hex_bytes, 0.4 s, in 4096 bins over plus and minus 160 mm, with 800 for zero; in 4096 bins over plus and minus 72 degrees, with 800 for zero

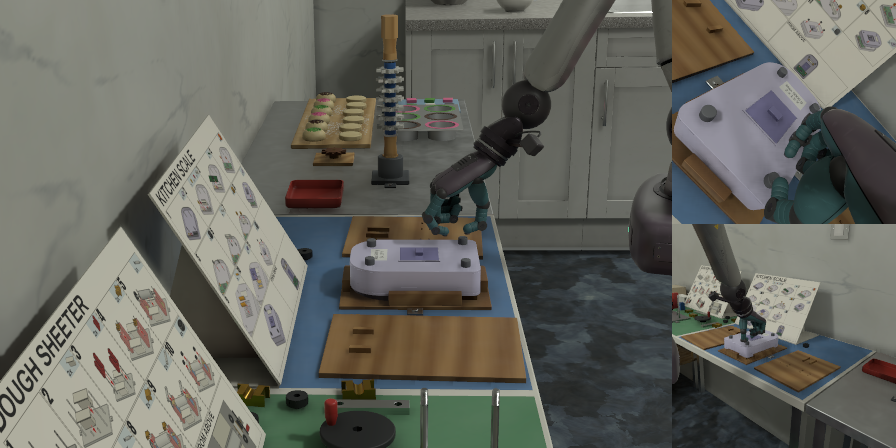R 179 571 1574, -2 100 0, -98 -2 -20, 12, tips 17 28 106, 18 67 108, 6 43 74, -10 41 66, -22 39 59. Base. Camera 641, -1 33 94, 100 2 0

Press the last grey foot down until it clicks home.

80082586A8137F9801DFF800800800800800800800800800800800800800800800800800800
